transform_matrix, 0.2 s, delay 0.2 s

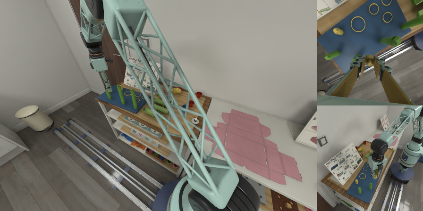R 884 311 183, -2 -1 -100, -100 -5 2, 27. Base. Head -20 43. Camera 58 182 666, 69 -25 -68, -34 -94 0
matrix: 0.045 -0.999 -0.022 0.884 -0.999 -0.045 -0.006 0.311 0.005 0.022 -1.000 0.183; gripper: 0.027
base: 0.000 0.000 0.000
head: -0.348 0.752

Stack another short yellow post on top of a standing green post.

matrix: -0.027 -1.000 0.002 0.931 -1.000 0.027 -0.001 0.325 0.000 -0.002 -1.000 0.191; gripper: 0.021
